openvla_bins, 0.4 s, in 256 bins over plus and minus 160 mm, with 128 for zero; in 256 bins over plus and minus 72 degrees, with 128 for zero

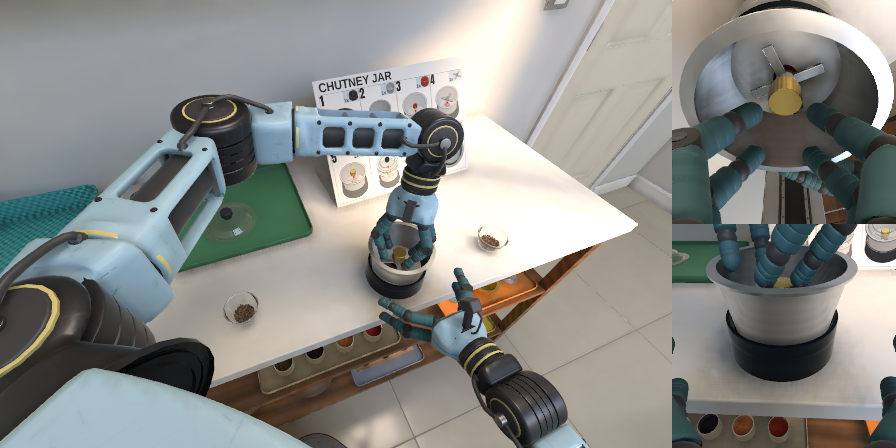R 158 128 553, -37 -47 80, 92 -29 26, 112, tips 19 -80 123, 19 80 122, -19 80 122, -19 -80 122. L 118 53 556, -12 84 53, 92 30 -27, 30, tips 19 23 131, 19 -23 131, -19 -23 131, -19 22 131. Base. Head 32 48. Camera 545, 0 -67 -74

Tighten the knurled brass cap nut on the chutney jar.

114 108 155 128 128 128 255 128 128 128 128 128 128 128 128 128 128 128 128 138 126 130 128 71 64 68 128 128 128 128 128 128 128 128 128 128 128 128 128 128 128 128 128
